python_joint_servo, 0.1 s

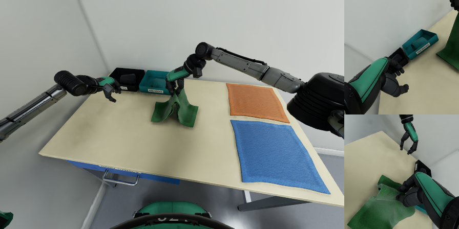R joints 85 25 -83 68 106 -59 -43, 577 -8 949, 0 2 -100, 20 98 2, 3, tips 15 33 125, 21 51 126, 4 52 127, -12 47 122, -28 49 109. L joints 40 59 -38 106 43 -53 29, 578 269 936, 22 -2 -98, -96 17 -22, 36, tips 15 -22 124, 21 -72 125, 4 -72 125, -13 -72 121, -27 -74 109. Torso joints 276. Base. Head 0 44. Camera 121 0 1327, 65 0 -76, 0 -100 0
right.servo_j([1.483, 0.437, -1.442, 1.190, 1.843, -1.037, -0.751])
right.gripper.move(0.003)
right.move_thumb(0.015, 0.033, 0.125)
right.move_index(0.021, 0.051, 0.126)
right.move_middle(0.004, 0.052, 0.127)
right.move_ring(-0.012, 0.047, 0.122)
right.move_little(-0.028, 0.049, 0.109)
left.servo_j([0.690, 1.033, -0.658, 1.855, 0.755, -0.918, 0.507])
left.gripper.move(0.036)
left.move_thumb(0.015, -0.022, 0.124)
left.move_index(0.021, -0.072, 0.125)
left.move_middle(0.004, -0.072, 0.125)
left.move_ring(-0.013, -0.072, 0.121)
left.move_little(-0.027, -0.074, 0.109)
torso.move(0.276)
base.move(0.000, 0.000, 0.000)
head.move(0.002, 0.768)

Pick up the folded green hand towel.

right.servo_j([1.518, 0.456, -1.424, 1.223, 1.839, -1.063, -0.695])
right.gripper.move(0.000)
right.move_thumb(0.021, 0.078, 0.102)
right.move_index(0.018, 0.026, 0.113)
right.move_middle(0.005, 0.037, 0.119)
left.servo_j([0.690, 1.032, -0.658, 1.855, 0.756, -0.918, 0.506])
left.move_ring(-0.012, -0.073, 0.122)
left.move_little(-0.028, -0.074, 0.109)
head.move(0.000, 0.768)
